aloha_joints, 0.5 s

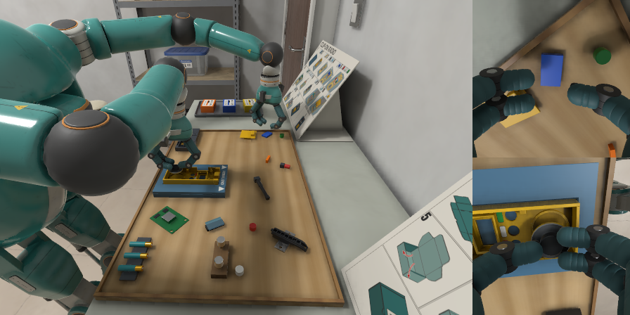R joints 97 33 -71 107 88 -92 -86, 371 18 58, -9 -1 -100, -100 0 9, 11, tips 0 -16 129, 12 13 131, -12 13 131. L joints 103 56 -91 61 -77 77 -15, 625 290 45, 0 0 -100, 77 -64 0, 26, tips 0 22 130, 12 -21 130, -12 -21 130. Torso joints 436. Base. Camera 553 -517 430, -4 84 -54, 100 4 -2
[1.790, 0.976, -1.586, 1.062, -1.340, 1.340, -0.257, 0.21, 0.000, 0.022, 0.130, 0.012, -0.021, 0.130, -0.012, -0.021, 0.130, 1.699, 0.576, -1.232, 1.875, 1.540, -1.611, -1.493, 0.09, 0.000, -0.016, 0.129, 0.012, 0.013, 0.131, -0.012, 0.013, 0.131, 0.436, 0.000, 0.000, 0.000]

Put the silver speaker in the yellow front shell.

[1.790, 0.976, -1.586, 1.062, -1.340, 1.340, -0.257, 0.21, 0.000, 0.022, 0.130, 0.012, -0.021, 0.130, -0.012, -0.021, 0.130, 1.685, 0.566, -1.254, 1.868, 1.515, -1.604, -1.493, 0.00, 0.000, -0.013, 0.128, 0.012, 0.010, 0.130, -0.012, 0.011, 0.130, 0.436, 0.000, 0.000, 0.000]
